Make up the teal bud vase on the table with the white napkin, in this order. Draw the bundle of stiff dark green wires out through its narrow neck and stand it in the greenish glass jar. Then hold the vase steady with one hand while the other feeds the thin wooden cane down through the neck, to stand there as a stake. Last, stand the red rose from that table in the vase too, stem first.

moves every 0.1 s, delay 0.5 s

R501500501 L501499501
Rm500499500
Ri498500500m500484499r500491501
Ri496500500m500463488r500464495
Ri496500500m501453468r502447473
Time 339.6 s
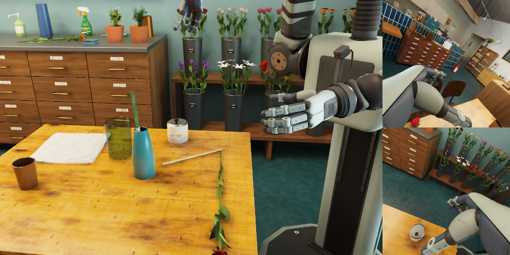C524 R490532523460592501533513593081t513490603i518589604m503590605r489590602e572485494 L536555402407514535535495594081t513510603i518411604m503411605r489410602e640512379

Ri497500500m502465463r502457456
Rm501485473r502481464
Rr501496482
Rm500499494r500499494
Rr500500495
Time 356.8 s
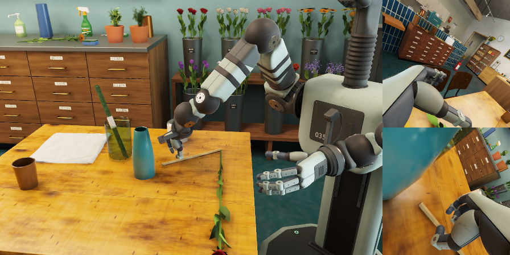C524 R483629492508600504454500589016t514519590i514560591m505537563r492534556e545533479 L536587402407514535535495594081t513510603i518411604m503411605r489410602e640544379

R500504501t501504499i501496499m500500498r500500498
R500505501t500501500i500500501m500500499r500500499
R501505501500501500500t500502500i500498500
R501505500t500499501i500500501m500500501r500500501
R500505500t500499500i500499500
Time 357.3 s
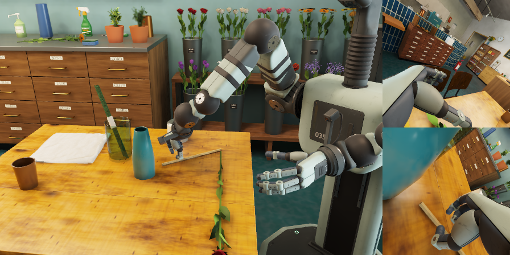C524 R483629492508600504454500589016t514520590i514559591m505537563r492534556e544534479 L536587402407514535535495594081t513510603i518411604m503411605r489410602e640544379

R500505501t500502499i500497499m500500499r500501500
R501505501t500502500i500499500m500500501
R501505501t500502500i500498500m499500500
R500505501t500499501i500500501m500500501r500500501
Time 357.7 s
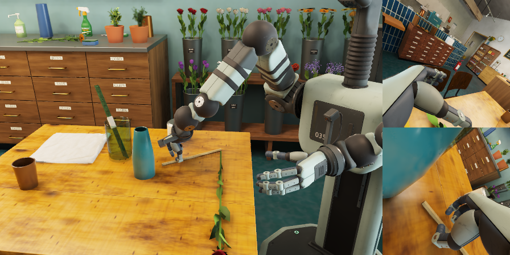C524 R483632492508600504454500589012t514522590i514557591m505536562r492534555e543535478 L536587402407514535535495594081t513510603i518411604m503411605r489410602e640544379

R500505500t500499500i500501500
R501505500t501500500i500501500
R501499500
hold
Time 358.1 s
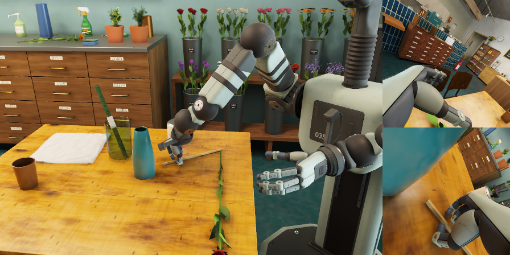C524 R483634492508600504454500589010t514523590i514556591m505536562r492534555e541536478 L536587402407514535535495594081t513510603i518411604m503411605r489410602e640544379

Ri500500501
hold
hold
R500500501
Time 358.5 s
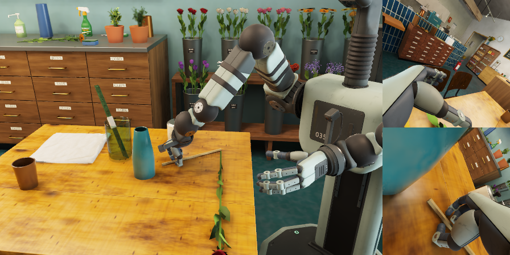C524 R483635492508600504454500589011t515523590i515556591m505536563r492534556e541536477 L536587402407514535535495594081t513510603i518411604m503411605r489410602e640544379

Rt500503500i500497500
Rt500505500i501495500
hold
Ri501495500
Ri500495500
Rt500501500i500495500
Rt499502500i500495500
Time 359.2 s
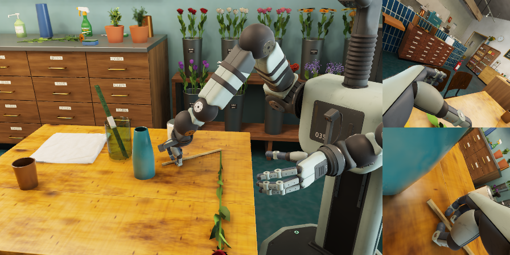C524 R483635492508600504454500589007t515525590i515554592m505536563r492534556e541536477 L536587402407514535535495594081t513510603i518411604m503411605r489410602e640544379

Rt500500499i500499499r500500499
Rt500502498i500497498m500500498r500500498
Rt501505497i501495497m500500497r500500497
hold
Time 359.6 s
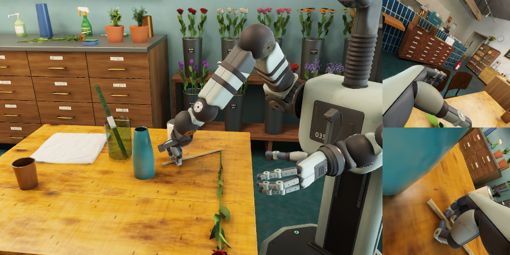C524 R483635492508600504454500589002t515528591i515548592m505536563r492534556e541536478 L536587402407514535535495594081t513510603i518411604m503411605r489410602e640544379

Rt501507498i501494498m500500497r500500498
Rr500500498
Rm500500497r500500498
Ri501494497r500500498
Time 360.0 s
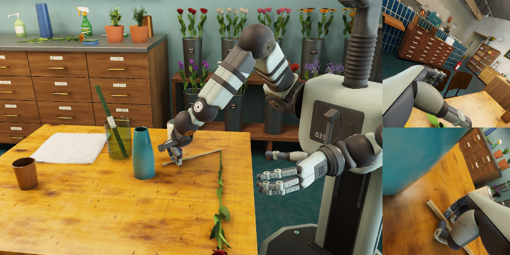C524 R483635492508600504454500589001t515528590i516546591m505536561r492534554e541536478 L536587402407514535535495594081t513510603i518411604m503411605r489410602e640544379

hold
Rm500500497r500500498
hold
hold
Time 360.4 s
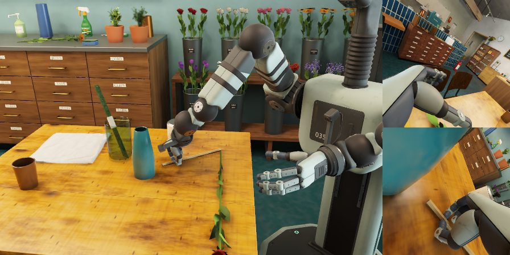C524 R483635492508600504454500589000t515529590i516546592m505537558r492534552e541536478 L536587402407514535535495594081t513510603i518411604m503411605r489410602e640544379

Rm500501498r500501498
hold
hold
R500501501
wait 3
